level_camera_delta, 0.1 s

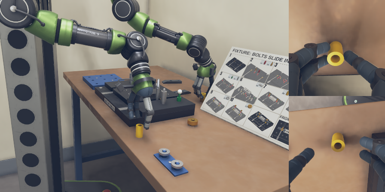R 4 349 770, 0 100 0, -46 0 89, 70, tips 0 -44 145, 12 43 147, -12 43 147. L 294 377 1139, 1 100 0, 89 0 46, 20, tips 0 19 146, 12 -19 146, -12 -18 147. Base. Camera 413, 2 33 94, 100 -5 0

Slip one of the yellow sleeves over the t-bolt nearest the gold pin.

R500500500500500500501t500499500i500501500m500500500 L500500500500500500491t500495500i500505500m500504500 B500500500
